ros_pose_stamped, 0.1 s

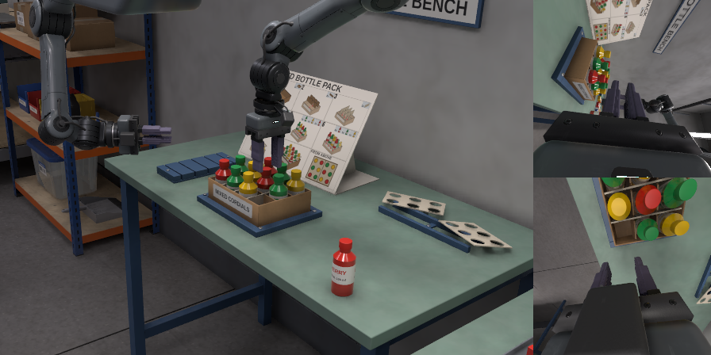R 280 -90 175, 0 0 -100, 100 0 0, 44. L 200 236 170, 82 -58 0, 0 0 100, 14. Base. Camera -601 -1205 704, 58 73 -37, 79 -61 3
right_pose: {position: {x: 0.2802, y: -0.0897, z: 0.1750}, orientation: {x: -0.708, y: -0.707, z: -0.001, w: 0.000}}
right_gripper: {position: 0.0438}
left_pose: {position: {x: 0.2004, y: 0.2360, z: 0.1696}, orientation: {x: 0.629, y: 0.326, z: 0.325, w: 0.626}}
left_gripper: {position: 0.0137}
base: {forward: 0.0000, left: 0.0000, turn_left: 0.000}

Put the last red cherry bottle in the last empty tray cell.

right_pose: {position: {x: 0.2736, y: -0.1399, z: 0.1740}, orientation: {x: -0.708, y: -0.707, z: 0.000, w: 0.000}}
left_pose: {position: {x: 0.2005, y: 0.2357, z: 0.1696}, orientation: {x: 0.628, y: 0.327, z: 0.325, w: 0.626}}
base: {forward: 0.0000, left: 0.0001, turn_left: 0.000}
